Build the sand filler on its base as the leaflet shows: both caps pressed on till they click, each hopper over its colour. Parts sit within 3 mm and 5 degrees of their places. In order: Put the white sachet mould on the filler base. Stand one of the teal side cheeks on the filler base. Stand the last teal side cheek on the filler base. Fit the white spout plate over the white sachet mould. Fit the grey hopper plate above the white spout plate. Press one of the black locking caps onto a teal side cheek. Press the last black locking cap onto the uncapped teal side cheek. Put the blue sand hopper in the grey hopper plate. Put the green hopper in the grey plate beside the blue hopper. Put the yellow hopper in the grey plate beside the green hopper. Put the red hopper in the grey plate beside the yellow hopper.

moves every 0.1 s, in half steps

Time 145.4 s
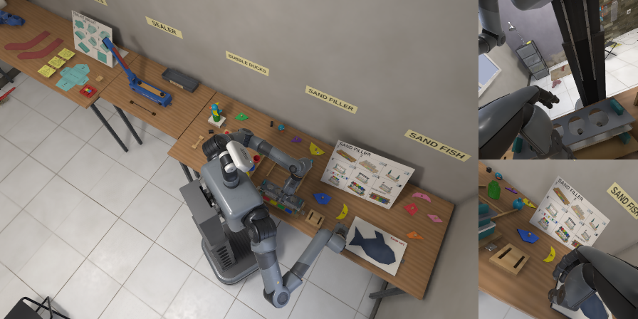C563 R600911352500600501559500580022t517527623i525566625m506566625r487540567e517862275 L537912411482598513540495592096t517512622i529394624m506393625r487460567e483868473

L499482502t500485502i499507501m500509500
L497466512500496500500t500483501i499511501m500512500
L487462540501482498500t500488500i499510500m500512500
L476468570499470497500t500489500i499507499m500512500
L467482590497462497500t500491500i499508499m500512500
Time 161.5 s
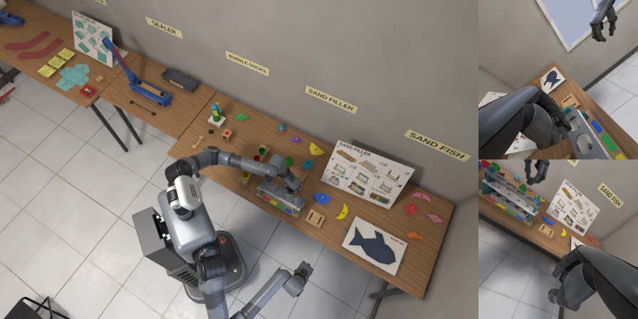C563 R551911306500600501567500574022t517527623i525566625m506566625r487540567e461862237 L548901406502600499416503555010t517468623i525442625m506442624r486458557e443866444

L568506444499500497500
L555512453
L532516473499500497500
L511516491
L499512502
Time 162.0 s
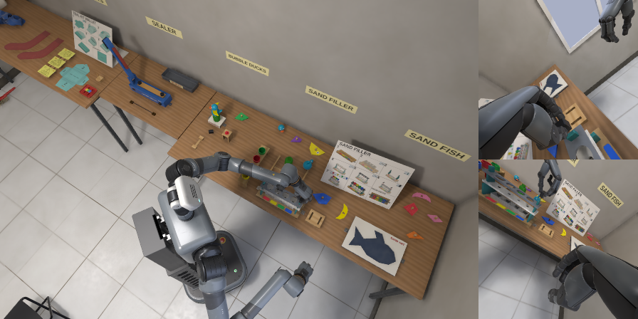C563 R551911306500600501567500574022t517527623i525566625m506566625r487540567e461862237 L560904395503600498416504555010t517468623i525442625m506442624r486458557e454865435

L499508504
L499504502
hold
hold
hold
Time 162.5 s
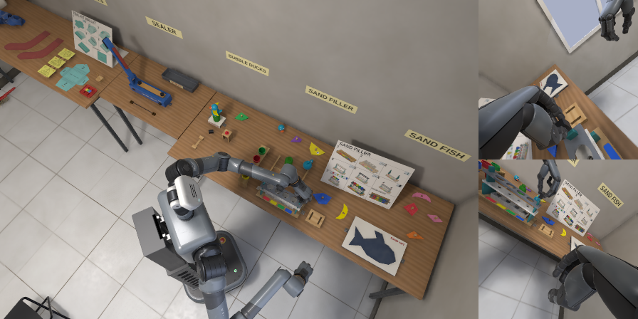C563 R551911306500600501567500574022t517527623i525566625m506566625r487540567e461862237 L560905396504600498416504555010t517468623i525442625m506442624r486458557e453865435

hold
L498504499
L498510499499500502500
L498512499
L498510499
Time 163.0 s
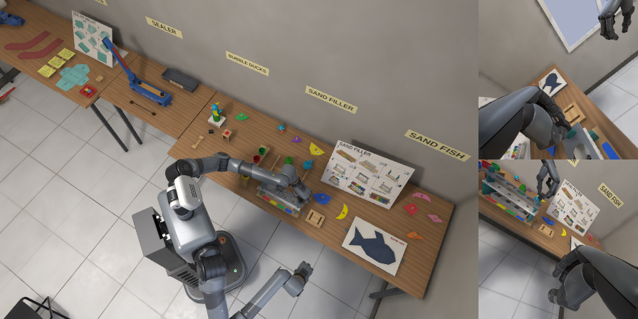C563 R551911306500600501567500574022t517527623i525566625m506566625r487540567e461862237 L560906396503600498416504555010t517468623i525442625m506442624r486458557e453865435

L498510499
L498510499
L500510500
L500510500
L500510500
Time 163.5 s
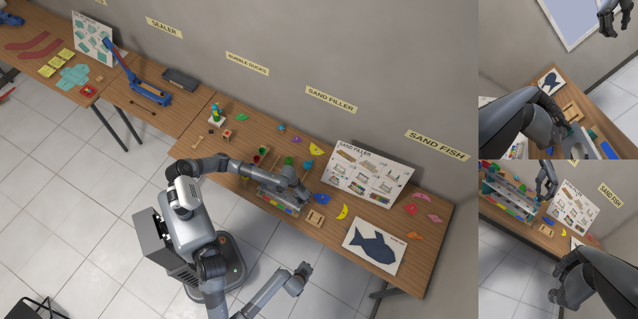C563 R551911306500600501567500574022t517527623i525566625m506566625r487540567e461862237 L559909396503600498416504555010t517468623i525442625m506442624r486458557e453866434

L499512502
L500512500
L500510500
L500510500
L500510500
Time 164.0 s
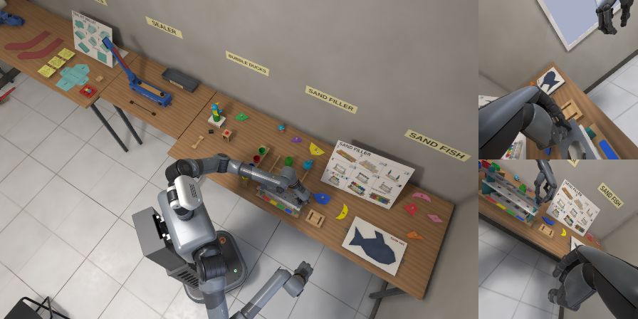C563 R551911306500600501567500574022t517527623i525566625m506566625r487540567e461862237 L559912396503600498416504555010t517468623i525442625m506442624r486458557e453867434

L500510500
L499508502t504476491i499515494m500511495r500499500
hold
L500500500
hold
hold
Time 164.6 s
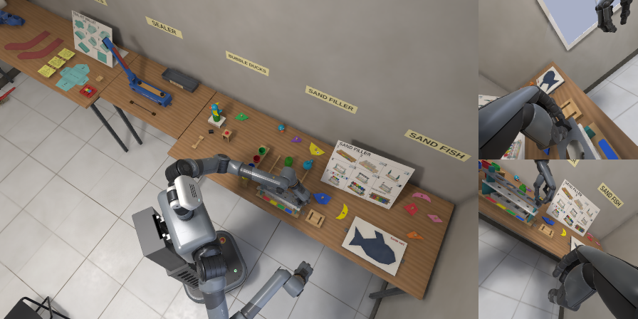C563 R551911306500600501567500574022t517527623i525566625m506566625r487540567e461862237 L560914396503600498416504555010t517468623i525442625m506442624r486457557e453867433

L498502499t505465484i498521491m500517492
L500506500t506459478i498524488m500520489
L500510500t506457477i498526488m500521489
L498512499m500521488
L499516502501500503500
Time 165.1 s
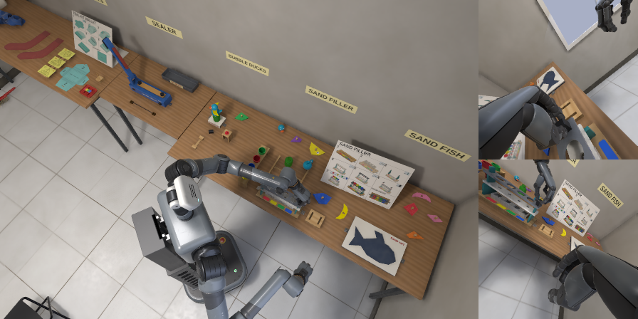C563 R551911306500600501567499574022t517527623i525566625m506566625r487540567e461862237 L560914395504600498417504555009t517468623i524442625m506443624r486457557e453867433

L499520502
L499524502
L497528501
L497532503t507457476i498524488m500522487
L497534503
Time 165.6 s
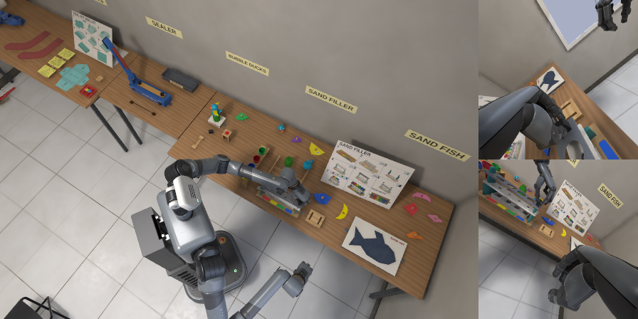C563 R551911306500600501567499574022t517527623i525566625m506566625r487540567e461862237 L560914395504600498417504555009t517468623i524442625m506443624r486457557e453867433

L497538503
L506504502500500500500
hold
hold
hold
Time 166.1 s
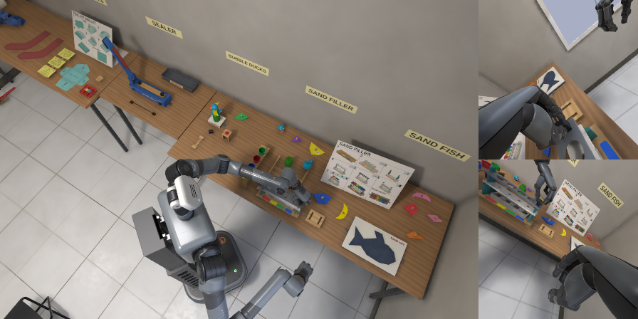C563 R551911306500600501567500574022t517527623i525566625m506566625r487540567e461862237 L561914395504600498417504555009t517468623i524442625m506442625r486457557e453867433

hold
hold
L501504503t506460480i498522490m500520489
R502502501 L501502503t502481493i499510496m500510495
Lt500501500i500499500m500501500
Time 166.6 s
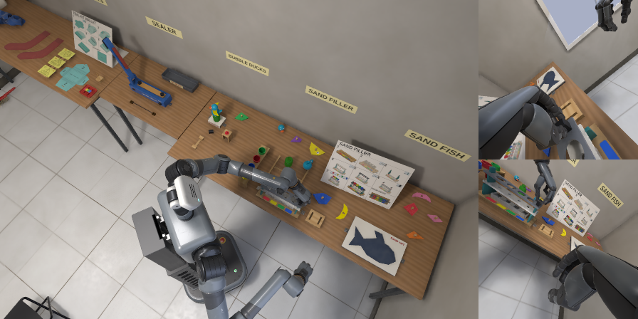C563 R551911306500600501567499574022t517527623i525566625m506566625r487540567e461862237 L560914395504600498417504555009t517468623i524442625m506442625r486457557e453867433

Lm500499500
Lt500501500i500499500m500498500
L500498500t500501500i500498500
L500484500t500503500i500496500m500496500
L497468503t500508500i501490500m500490500r500502504
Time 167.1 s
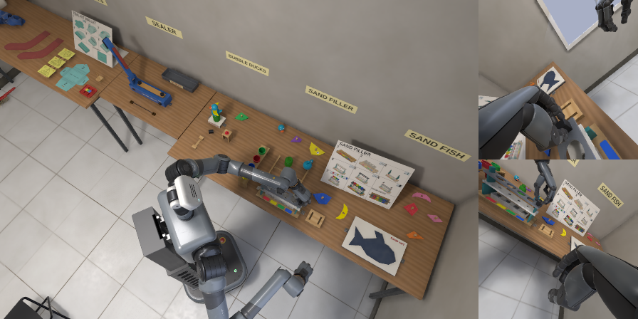C563 R551911306500600501567500574022t517527623i525566625m506566625r487540567e461862237 L560913395504600498417504555017t517472623i525439625m506439625r486457557e453867433

L482454517500492500500t500512500i501486500m500486500r500503506
L463454536499482502500i501488499m500488499r500502507
L444472556499474502500t500505500r500501505
L431492570499468502500i500497500m500497500r500500504
L423506576499464502500
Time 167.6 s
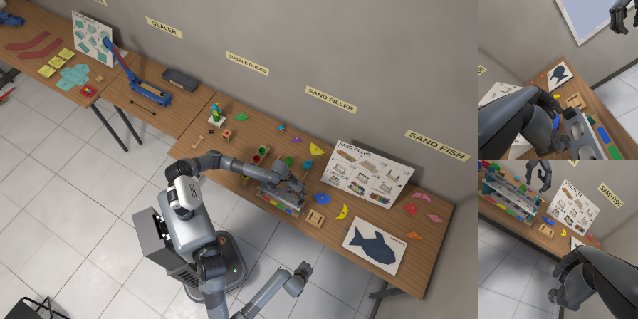C563 R551911306500600501567500574022t517527623i525566625m506566625r487540567e461862237 L549905407504600499408504539043t517483623i526424624m506424624r487460565e440870441

L423508576499464502500
L425506575499464502500
L425504575501464503500
L425506577501464503500
L427506577499464502500
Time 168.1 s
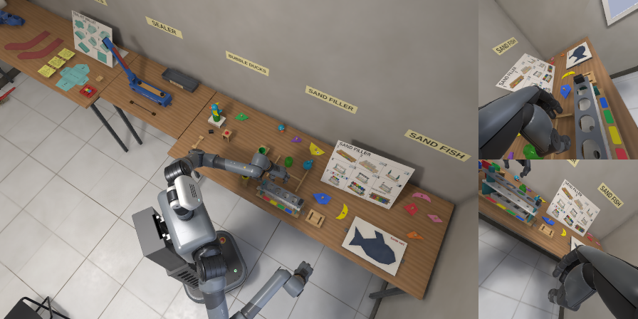C563 R551911306500600501567500574022t517527623i525566625m506566625r487540567e461862237 L529906428503600500400503505043t517483623i526423625m506423625r487460566e416874446

L427506577499464502500
L425506577501464503500
L425506575501464503500
L425504575499464502500
L427504575499464502500
